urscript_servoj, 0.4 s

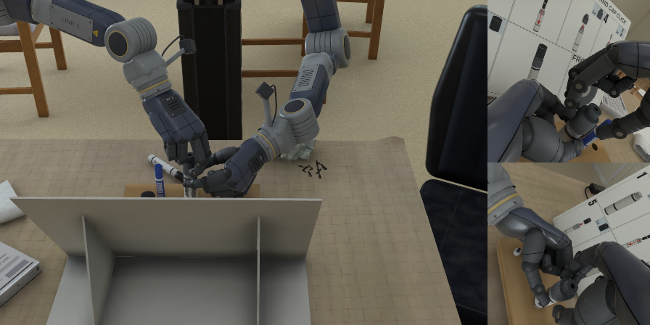R joints 28 76 -94 85 66 -49 17, 542 -11 996, 0 -1 -100, 70 71 -1, 32, tips 15 23 125, 24 71 126, 6 70 125, -10 40 63, -21 39 57. L joints 39 20 -57 75 88 -38 2, 544 -6 962, -1 -95 -31, -100 1 1, 10, tips 15 -28 124, 16 -62 126, 7 -45 63, -10 -43 57, -22 -41 52. Torso joints 681. Base. Camera 1465 98 1691, -80 -1 -60, 0 100 -1
servoj([0.4849, 1.3248, -1.6464, 1.4779, 1.1468, -0.8592, 0.2974]) # right
rq_move(169) # right
set_thumb([0.015, 0.023, 0.125]) # right
set_index([0.024, 0.071, 0.126]) # right
set_middle([0.006, 0.070, 0.125]) # right
set_ring([-0.010, 0.040, 0.063]) # right
set_little([-0.021, 0.039, 0.057]) # right
servoj([0.6754, 0.3515, -0.9918, 1.3008, 1.5370, -0.6621, 0.0284]) # left
rq_move(228) # left
set_thumb([0.015, -0.028, 0.124]) # left
set_index([0.016, -0.062, 0.126]) # left
set_middle([0.007, -0.045, 0.063]) # left
set_ring([-0.010, -0.043, 0.057]) # left
set_little([-0.022, -0.041, 0.052]) # left
set_torso([0.681])
set_base([0.000, 0.000, 0.0000])

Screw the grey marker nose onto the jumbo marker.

servoj([0.4231, 1.2781, -1.5019, 1.1986, 1.6874, -1.0181, -0.7460]) # right
rq_move(168) # right
set_thumb([0.014, 0.023, 0.124]) # right
set_index([0.024, 0.070, 0.126]) # right
set_middle([0.006, 0.071, 0.126]) # right
set_ring([-0.010, 0.040, 0.065]) # right
set_little([-0.021, 0.039, 0.059]) # right
rq_move(255) # left
set_thumb([0.016, -0.038, 0.122]) # left
set_index([0.017, -0.052, 0.123]) # left
set_ring([-0.011, -0.043, 0.056]) # left
set_little([-0.021, -0.042, 0.051]) # left
